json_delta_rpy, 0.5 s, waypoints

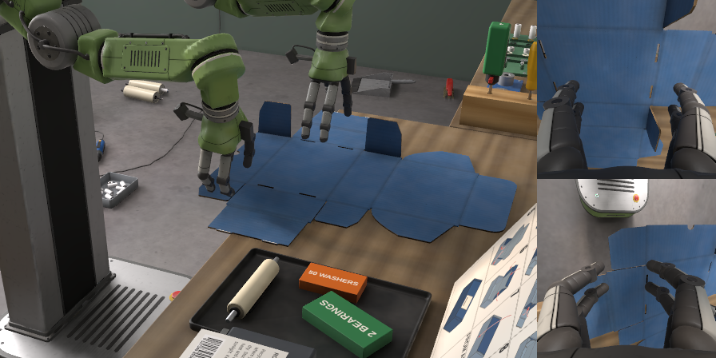R 429 -161 803, -8 34 -94, 4 94 34, 58, tips 18 -38 147, 18 36 146, -18 36 147, -18 -36 147. L 536 72 831, 0 -3 -100, 2 100 -3, 126, tips 18 74 147, 18 -74 147, -18 -74 147, -18 74 147. Base. Camera 933 -1233 1409, -33 82 -46, 93 38 1

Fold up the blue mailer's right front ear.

{"right": {"position": {"x": -25.0, "y": -11.0, "z": -8.2}, "rotation": {"roll": 9.3, "pitch": 5.8, "yaw": 1.0}, "grip": 0.47, "thumb": {"thumb_x": 0.0, "thumb_y": 0.2, "thumb_z": -0.8}, "index": {"index_x": 0.0, "index_y": 1.6, "index_z": 0.1}, "middle": {"middle_x": 0.0, "middle_y": 1.6, "middle_z": 0.1}, "ring": {"ring_x": 0.0, "ring_y": -1.7, "ring_z": 0.1}}, "left": {"position": {"x": -6.9, "y": -18.7, "z": -33.1}, "rotation": {"roll": 3.1, "pitch": 0.0, "yaw": 0.0}, "thumb": {"thumb_x": 0.0, "thumb_y": 0.8, "thumb_z": 0.7}, "index": {"index_x": 0.0, "index_y": 0.1, "index_z": 0.1}, "middle": {"middle_x": 0.0, "middle_y": 0.1, "middle_z": 0.1}, "ring": {"ring_x": 0.0, "ring_y": -0.1, "ring_z": 0.1}}, "base": {"forward": 0.0, "left": -0.1, "turn_left": 0.0}}
